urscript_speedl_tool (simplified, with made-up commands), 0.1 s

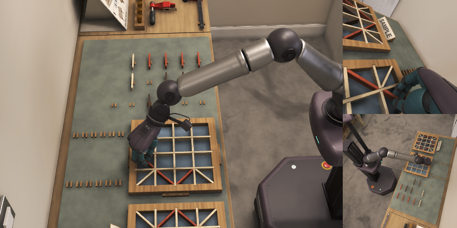R -102 1210 829, -4 100 -4, -72 -5 -69, 1, tips 15 40 125, 24 55 126, 7 56 125, -10 43 56, -22 42 51. Base. Camera 1254, -1 77 64, 100 2 0

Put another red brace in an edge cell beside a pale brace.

speedl(in_tool([-0.002, 0.004, 0.022, 0.00, 0.00, 0.00]), a=5)
rq_move(254)
set_thumb([0.000, 0.000, 0.000])
set_index([0.000, 0.000, 0.000])
set_middle([0.000, 0.000, 0.000])
set_ring([0.000, 0.000, 0.000])
set_little([0.000, 0.000, 0.000])
set_base([0.000, 0.000, 0.00])
